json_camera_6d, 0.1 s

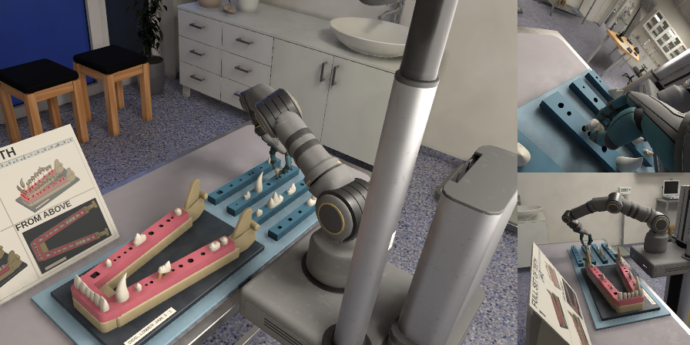R 60 -13 1383, -7 84 54, 77 39 -50, 15, tips 13 24 104, 20 51 105, 5 52 105. Base. Camera 1608, 7 -84 -54
{"arm": {"position": [0.060, -0.013, 1.383], "rotation": [0.631, -0.381, 0.676, 0.773, 0.387, -0.503], "gripper": 0.015, "thumb": [0.013, 0.024, 0.104], "index": [0.020, 0.051, 0.105], "middle": [0.005, 0.052, 0.105]}, "base": [0.000, 0.000, 0.000]}

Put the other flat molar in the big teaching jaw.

{"arm": {"position": [0.042, -0.064, 1.346], "rotation": [0.531, -0.426, 0.733, 0.845, 0.337, -0.416], "gripper": 0.000, "thumb": [0.014, 0.030, 0.103], "index": [0.019, 0.046, 0.103], "middle": [0.005, 0.049, 0.104]}, "base": [0.000, 0.000, 0.000]}
